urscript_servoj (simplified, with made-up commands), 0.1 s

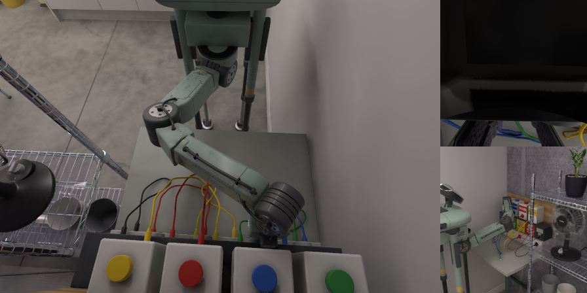R joints 26 108 -79 79 102 -101 54, 790 147 137, 8 0 -100, 2 -100 0, 22. Torso joints 571. Base. Camera 864 55 802, -45 -4 -89, -6 100 -2
servoj([0.4616, 1.8795, -1.3732, 1.3708, 1.7726, -1.7697, 0.9415])
rq_move(208)
set_torso([0.571])
set_base([0.000, 0.000, 0.0000])

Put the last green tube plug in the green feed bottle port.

servoj([0.4683, 1.8819, -1.3672, 1.3836, 1.7770, -1.7727, 0.9498])
set_base([0.000, 0.000, -0.0001])
